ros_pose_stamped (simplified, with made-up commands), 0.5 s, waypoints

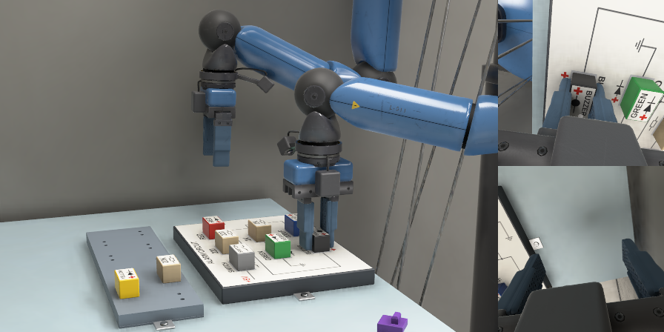R 391 -190 920, 5 0 -100, 0 -100 0, 94. L 288 94 838, 1 0 -100, 100 9 1, 25. Camera 632 1139 1197, -22 -95 -22, -97 22 0
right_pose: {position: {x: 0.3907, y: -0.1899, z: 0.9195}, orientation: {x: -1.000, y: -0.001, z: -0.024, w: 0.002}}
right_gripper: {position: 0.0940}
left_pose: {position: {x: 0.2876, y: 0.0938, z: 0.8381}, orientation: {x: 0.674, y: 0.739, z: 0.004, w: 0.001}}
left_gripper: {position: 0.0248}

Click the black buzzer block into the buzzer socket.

right_pose: {position: {x: 0.3926, y: -0.1899, z: 0.9189}, orientation: {x: -1.000, y: 0.000, z: -0.023, w: 0.002}}
left_pose: {position: {x: 0.2870, y: 0.0939, z: 0.8337}, orientation: {x: 0.674, y: 0.739, z: -0.001, w: 0.002}}
left_gripper: {position: 0.0000}
